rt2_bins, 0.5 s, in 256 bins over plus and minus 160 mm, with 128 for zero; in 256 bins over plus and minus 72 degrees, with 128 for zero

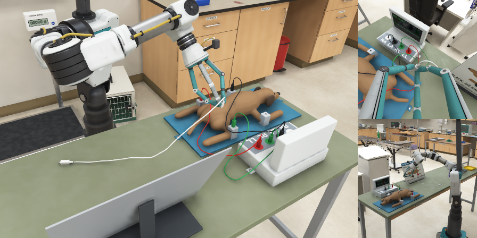R 643 -20 206, 64 -1 -77, -22 -96 -17, 6, tips 0 -15 199, 1 4 196, -7 3 198. Base. Camera 987 -772 728, -45 67 -59, 82 57 3

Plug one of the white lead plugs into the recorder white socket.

0 204 205 121 110 108 134 209 128 128 128 129 127 128 128 128 128 128 128 128
